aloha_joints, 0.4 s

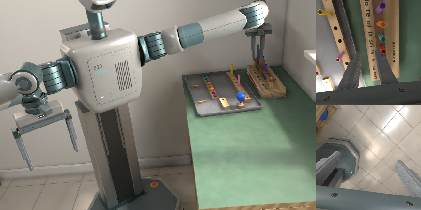R joints 101 69 -77 132 -70 105 -114, 413 -343 288, 0 0 -100, 0 -100 0, 128. L joints 110 51 85 80 76 82 17, 103 868 192, 0 0 -100, 52 85 0, 32. Torso joints 671. Base. Camera 1252 -415 833, -78 42 -48, 52 84 -12
[1.918, 0.899, 1.482, 1.399, 1.327, 1.429, 0.304, 0.25, 1.771, 1.196, -1.337, 2.298, -1.230, 1.830, -1.986, 1.00, 0.671, 0.000, 0.000, 0.000]

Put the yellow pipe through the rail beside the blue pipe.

[1.962, 1.032, 1.392, 1.497, 1.362, 1.432, 0.093, 0.25, 1.769, 1.196, -1.338, 2.297, -1.232, 1.829, -1.987, 1.00, 0.672, 0.000, 0.000, -0.001]
